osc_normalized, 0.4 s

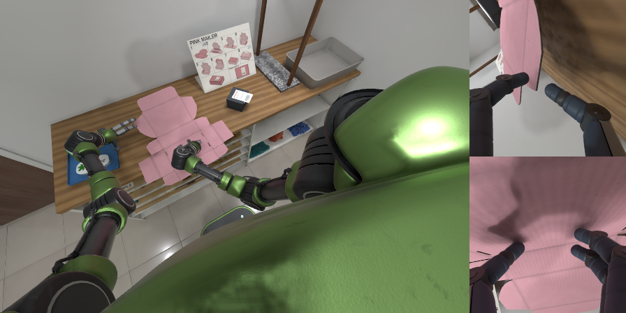R 597 -12 822, 69 10 -72, -5 99 10, 60, tips 0 -38 145, 12 41 147, -12 37 147. L 785 211 913, 41 -82 -40, 42 55 -72, 42, tips 0 5 143, 12 -32 146, -12 -76 146. Base. Camera 84 -27 1594, 38 -21 -90, -48 -87 0

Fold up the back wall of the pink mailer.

[-0.002, -0.001, 0.001, 0.000, 0.000, 0.000, -0.11, 0.000, -0.004, 0.006, 0.000, -0.023, -0.005, 0.000, 0.000, 0.000, -0.054, -0.191, -0.068, -0.088, 0.070, 0.263, 0.34, 0.000, 0.000, 0.000, 0.000, 0.000, 0.000, 0.000, 0.000, 0.000, 0.000, 0.000, 0.000]
